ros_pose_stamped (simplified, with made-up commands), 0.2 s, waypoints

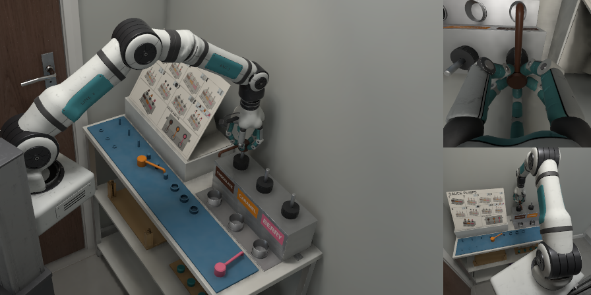R 648 -275 224, 0 0 -100, 95 30 0, 27, tips 0 -21 145, 19 -6 145, 12 17 145, -13 18 145, -20 -7 145. Base. Camera -564 -906 1330, 66 39 -64, 57 -82 9
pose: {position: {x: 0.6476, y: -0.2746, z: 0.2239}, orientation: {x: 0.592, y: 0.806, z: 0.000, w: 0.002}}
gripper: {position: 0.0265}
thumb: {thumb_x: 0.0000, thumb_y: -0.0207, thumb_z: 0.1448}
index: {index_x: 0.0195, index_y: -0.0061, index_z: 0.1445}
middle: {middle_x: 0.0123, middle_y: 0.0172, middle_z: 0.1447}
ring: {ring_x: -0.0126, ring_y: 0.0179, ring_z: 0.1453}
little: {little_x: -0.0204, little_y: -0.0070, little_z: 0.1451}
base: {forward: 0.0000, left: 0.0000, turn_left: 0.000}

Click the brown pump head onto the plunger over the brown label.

pose: {position: {x: 0.6470, y: -0.2735, z: 0.2124}, orientation: {x: 0.593, y: 0.806, z: 0.000, w: 0.001}}
gripper: {position: 0.0120}
thumb: {thumb_x: 0.0000, thumb_y: 0.0072, thumb_z: 0.1258}
index: {index_x: -0.0182, index_y: 0.0063, index_z: 0.1126}
middle: {middle_x: -0.0114, middle_y: -0.0149, middle_z: 0.1120}
ring: {ring_x: 0.0108, ring_y: -0.0169, ring_z: 0.1113}
little: {little_x: 0.0181, little_y: 0.0065, little_z: 0.1117}
base: {forward: 0.0000, left: 0.0002, turn_left: 0.000}
